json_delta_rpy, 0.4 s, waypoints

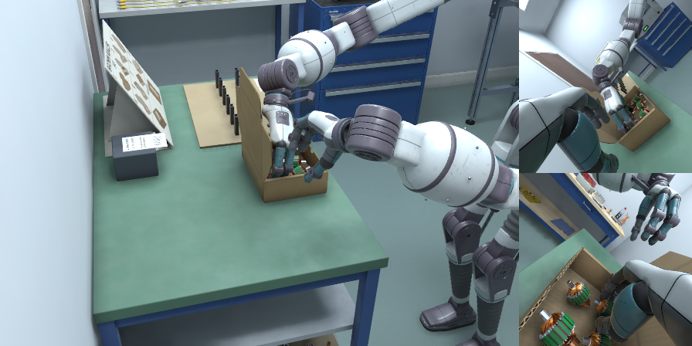R 774 21 914, 26 11 -96, 10 99 14, 30, tips 22 36 152, 34 86 154, 8 87 154. L 757 184 1051, 34 -35 -87, 1 93 -37, 62, tips 21 -17 153, 34 -99 154, 9 -99 154. Base. Camera 1107 1102 1656, -22 -81 -55, -96 26 0

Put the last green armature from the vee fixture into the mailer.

{"right": {"position": {"x": -1.0, "y": -0.8, "z": -3.1}, "rotation": {"roll": 0.0, "pitch": -0.1, "yaw": 0.0}, "grip": 0.27, "thumb": {"thumb_x": 0.1, "thumb_y": -0.9, "thumb_z": 0.0}, "index": {"index_x": -0.1, "index_y": 0.9, "index_z": 0.0}, "middle": {"middle_x": -0.3, "middle_y": 1.7, "middle_z": 0.2}}, "left": {"position": {"x": -0.1, "y": 0.2, "z": -0.5}, "rotation": {"roll": 0.0, "pitch": 0.2, "yaw": 0.0}, "thumb": {"thumb_x": 0.1, "thumb_y": -0.5, "thumb_z": 0.0}, "index": {"index_x": 0.0, "index_y": 0.6, "index_z": 0.1}, "middle": {"middle_x": -0.1, "middle_y": 0.1, "middle_z": -0.1}}}
